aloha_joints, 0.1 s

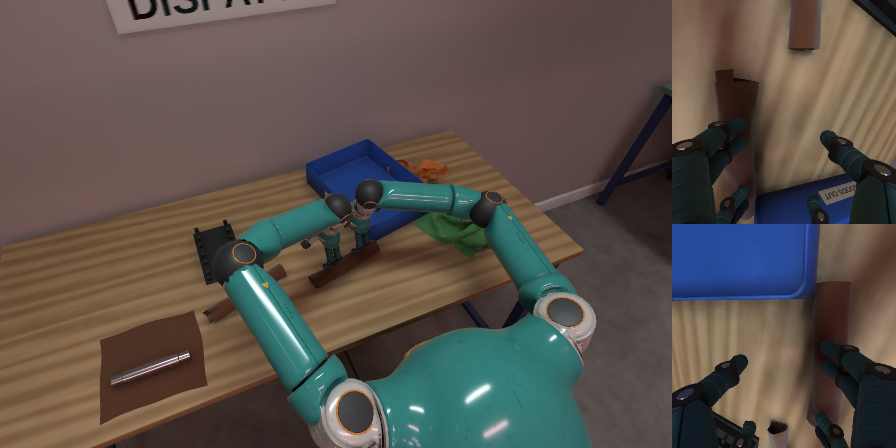R joints 109 39 -67 85 74 -85 -125, 603 -7 73, 32 8 -94, -91 -24 -33, 80, tips 0 -49 145, 12 48 147, -12 48 147. L joints 128 50 -98 96 -90 73 88, 580 91 76, 31 9 -95, 91 24 32, 80, tips 0 49 145, 12 -48 147, -12 -48 147. Torso joints 410. Base. Camera -138 345 977, 64 -27 -72, -38 -93 1
[2.235, 0.879, -1.710, 1.668, -1.575, 1.281, 1.529, 0.63, 0.000, 0.049, 0.145, 0.012, -0.048, 0.147, -0.012, -0.048, 0.147, 1.894, 0.678, -1.173, 1.480, 1.299, -1.485, -2.189, 0.63, 0.000, -0.049, 0.145, 0.012, 0.048, 0.147, -0.012, 0.048, 0.147, 0.410, 0.000, 0.000, 0.000]

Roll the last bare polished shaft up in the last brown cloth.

[2.237, 0.887, -1.702, 1.668, -1.551, 1.290, 1.515, 0.63, 0.000, 0.049, 0.145, 0.012, -0.048, 0.147, -0.012, -0.048, 0.146, 1.900, 0.677, -1.168, 1.473, 1.319, -1.503, -2.196, 0.63, 0.000, -0.049, 0.145, 0.012, 0.048, 0.147, -0.012, 0.048, 0.147, 0.411, 0.000, 0.000, 0.000]
